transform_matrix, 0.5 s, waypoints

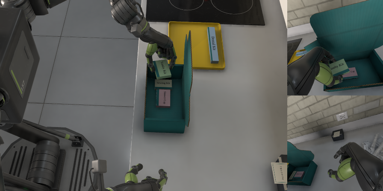R 508 -341 193, 17 80 -57, 98 -21 0, 24, tips 15 20 124, 15 74 126, 6 43 74, -10 40 66, -21 39 60. L 534 56 124, 9 -40 -91, -97 -23 0, 28, tips 15 -17 124, 15 -74 125, 6 -45 63, -10 -42 56, -22 -42 51. Base. Camera 506 -711 1023, -2 58 -81, 100 5 0
right matrix: 0.119 0.978 0.169 0.508 0.558 -0.207 0.804 -0.341 0.822 -0.001 -0.570 0.193; gripper: 0.024; thumb: 0.015 0.020 0.124; index: 0.015 0.074 0.126; middle: 0.006 0.043 0.074; ring: -0.010 0.040 0.066; little: -0.021 0.039 0.060
left matrix: 0.208 -0.974 0.093 0.534 -0.888 -0.228 -0.399 0.056 0.409 0.001 -0.912 0.124; gripper: 0.028; thumb: 0.015 -0.017 0.124; index: 0.015 -0.074 0.125; middle: 0.006 -0.045 0.063; ring: -0.010 -0.042 0.056; little: -0.022 -0.042 0.051
base: 0.000 0.000 0.000

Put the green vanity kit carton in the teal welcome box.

right matrix: 0.118 0.978 0.169 0.509 0.558 -0.207 0.804 -0.341 0.821 -0.001 -0.571 0.193; thumb: 0.015 0.019 0.124; index: 0.015 0.075 0.126; middle: 0.006 0.043 0.075; ring: -0.010 0.040 0.065
left matrix: 0.033 -0.999 0.017 0.543 -0.910 -0.037 -0.414 -0.049 0.414 -0.002 -0.910 0.086; gripper: 0.013; thumb: 0.015 -0.027 0.123; index: 0.016 -0.064 0.123; little: -0.021 -0.041 0.051
base: 0.000 -0.001 0.000
